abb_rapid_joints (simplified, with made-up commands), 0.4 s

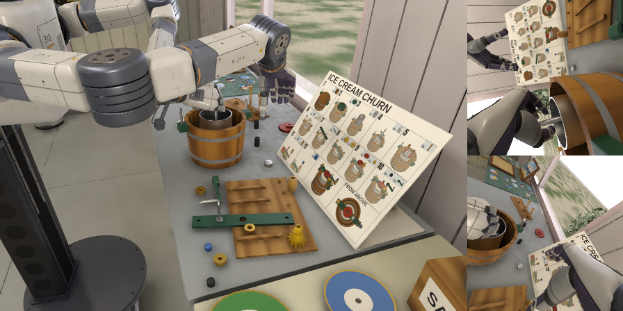R joints 93 40 -87 75 106 -61 -25, 660 -163 1012, 0 0 -100, 54 84 0, 96, tips 15 -12 123, 21 106 124, 4 106 125, -13 107 122, -28 104 102. L joints 100 -2 -118 104 41 -101 65, 536 2 945, 41 71 -57, -88 47 -5, 14, tips 15 -26 124, 15 -67 125, 7 -43 74, -10 -41 65, -22 -40 58. Torso joints 667. Base. Camera 431 -895 1341, 15 83 -53, 98 -18 0
T_ROB_R: MoveAbsJ [92.6,39.6,-87.3,74.8,105.7,-60.6,-25.3], v10, fine, tool0;
T_ROB_R: g_MoveTo 96.0;
T_ROB_R: Set_thumb [15.0,-12.1,123.1];
T_ROB_R: Set_index [21.1,105.7,124.2];
T_ROB_R: Set_middle [4.0,106.4,125.3];
T_ROB_R: Set_ring [-12.5,106.7,121.6];
T_ROB_R: Set_little [-28.1,104.4,102.2];
T_ROB_L: MoveAbsJ [100.3,-1.5,-117.7,104.1,41.4,-100.9,64.9], v10, fine, tool0;
T_ROB_L: g_MoveTo 13.7;
T_ROB_L: Set_thumb [15.4,-26.4,124.0];
T_ROB_L: Set_index [15.3,-66.9,125.5];
T_ROB_L: Set_middle [6.7,-43.3,73.5];
T_ROB_L: Set_ring [-9.7,-41.1,64.7];
T_ROB_L: Set_little [-21.5,-39.7,58.5];
Set_torso [667.2];
Set_base [0.0,0.0,0.0];

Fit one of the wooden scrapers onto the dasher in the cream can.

T_ROB_R: MoveAbsJ [92.6,39.5,-87.3,74.8,105.6,-60.6,-25.2], v10, fine, tool0;
T_ROB_R: Set_thumb [14.9,-12.0,123.1];
T_ROB_R: Set_index [21.1,105.6,124.3];
T_ROB_R: Set_ring [-12.6,106.7,121.6];
T_ROB_L: MoveAbsJ [106.0,5.1,-112.4,108.4,44.4,-99.4,59.8], v150, fine, tool0;
T_ROB_L: g_MoveTo 13.4;
T_ROB_L: Set_thumb [15.5,-26.7,123.9];
T_ROB_L: Set_index [15.3,-66.7,125.5];
T_ROB_L: Set_middle [6.7,-43.8,74.2];
T_ROB_L: Set_ring [-9.7,-40.1,65.7];
T_ROB_L: Set_little [-21.2,-39.2,59.2];
Set_base [0.1,0.0,0.0];
